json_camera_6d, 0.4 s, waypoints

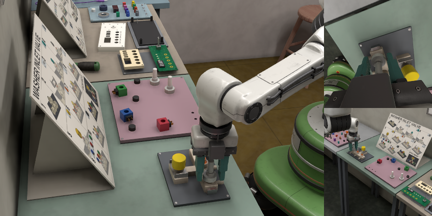R 111 150 1059, -2 83 55, -100 2 -7, 41. Base. Camera 744, 2 -84 -55
{"arm": {"position": [0.111, 0.150, 1.059], "rotation": [0.074, 0.550, -0.832, -0.997, 0.023, -0.074], "gripper": 0.041}, "base": [0.000, 0.000, 0.000]}

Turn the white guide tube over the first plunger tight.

{"arm": {"position": [0.111, 0.150, 1.059], "rotation": [0.824, 0.326, -0.463, -0.566, 0.443, -0.695], "gripper": 0.041}, "base": [0.000, 0.000, 0.000]}
